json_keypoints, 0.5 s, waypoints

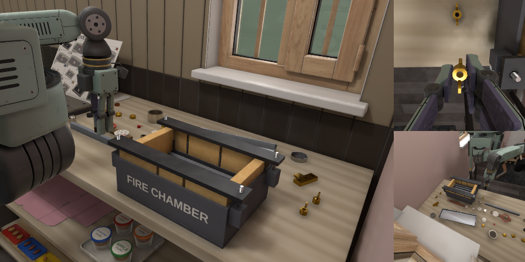R 508 183 150, -1 0 -100, -2 -100 0, 16. Base. Camera 57 -407 463, 76 51 -41, 57 -82 6
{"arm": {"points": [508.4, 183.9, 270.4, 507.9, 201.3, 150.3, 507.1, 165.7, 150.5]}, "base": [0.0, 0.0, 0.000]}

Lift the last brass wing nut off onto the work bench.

{"arm": {"points": [507.8, 187.7, 153.9, 507.3, 197.9, 33.9, 507.2, 177.9, 33.9]}, "base": [0.0, 0.1, 0.000]}
